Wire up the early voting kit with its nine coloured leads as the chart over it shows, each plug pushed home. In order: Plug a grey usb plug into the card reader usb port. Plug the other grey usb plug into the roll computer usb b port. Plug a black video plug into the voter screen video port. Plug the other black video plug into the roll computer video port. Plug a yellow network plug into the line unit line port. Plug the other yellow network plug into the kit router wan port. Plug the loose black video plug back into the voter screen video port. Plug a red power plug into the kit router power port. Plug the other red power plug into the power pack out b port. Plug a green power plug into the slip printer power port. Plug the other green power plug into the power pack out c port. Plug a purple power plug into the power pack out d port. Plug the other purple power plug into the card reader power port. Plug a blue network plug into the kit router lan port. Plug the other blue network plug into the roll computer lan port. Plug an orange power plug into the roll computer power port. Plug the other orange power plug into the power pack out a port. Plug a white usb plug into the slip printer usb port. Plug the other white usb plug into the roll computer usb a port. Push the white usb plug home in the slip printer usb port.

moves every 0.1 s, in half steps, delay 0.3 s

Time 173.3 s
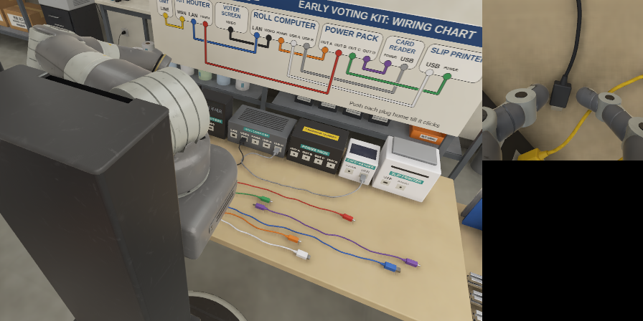C542 R437690498500600503418502443028t500473676i530624657m500525678r470625657e404578412

R500508500
hold
Rt500505500m500496500
hold
hold
Rt500505500m500496501
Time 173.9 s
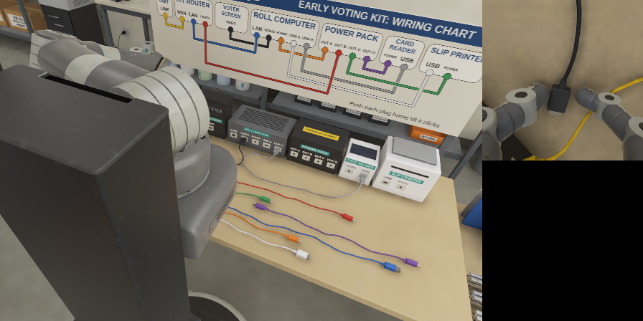C542 R436692498500600503418502443027t500473676i530624657m500524678r470625657e404581412

Rt500505500m500496501
Rt500502500
R501508498t500505498i500499501m500494498r500498501
Rt500510496i500493506m500487495r500495505
Rt500514495m500482493r500493506
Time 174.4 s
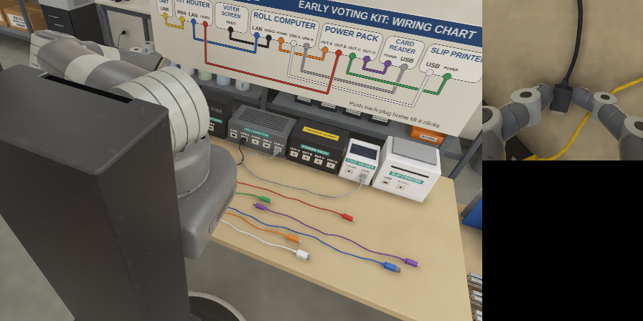C542 R436692498500600503418502443018t500478676i530624657m500519678r470625657e404581412

Ri500492506r500492506
Ri500492506r500492506
Rt500512496i500492506r500492506
Ri500492505r500492505
Ri500492505r500492505
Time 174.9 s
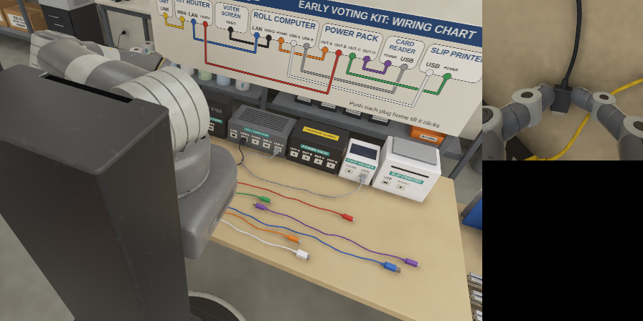C542 R436692498500600504418502443016t500479676i530616664m500518677r470616664e404581412

Ri500492505r500492505
R501504498i500492505r500492505
R501500498i500492505r500492505
R501490498
R501478498
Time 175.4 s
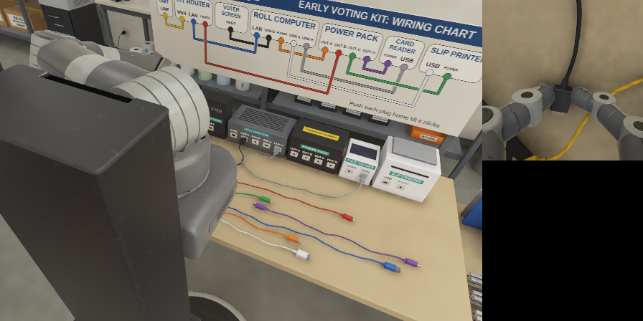C542 R436692498500600504418502443016t500479676i530604672m500518677r470604672e404581412

R509460494
R523446484
R537444475500504500500
R545448470500512500500e490464490
R550460466500524500500e490474490
